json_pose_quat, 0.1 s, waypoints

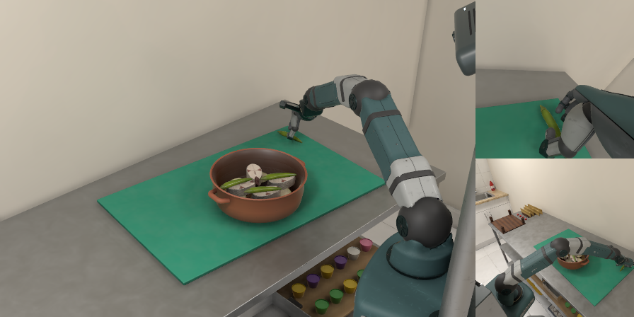R 635 -508 22, 31 13 -94, 38 -92 0, 21, tips 16 22 106, 17 72 108, 7 44 74. Base. Camera -178 1218 1080, 43 -74 -52, -86 -50 0
{"arm": {"position": [0.635, -0.508, 0.022], "rotation": [0.032, -0.967, -0.192, -0.166], "gripper": 0.021, "thumb": [0.016, 0.022, 0.106], "index": [0.017, 0.072, 0.108], "middle": [0.007, 0.044, 0.074]}, "base": [0.000, 0.000, 0.000]}

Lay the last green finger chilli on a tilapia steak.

{"arm": {"position": [0.637, -0.507, 0.012], "rotation": [0.031, -0.966, -0.194, -0.168], "index": [0.016, 0.072, 0.107]}}
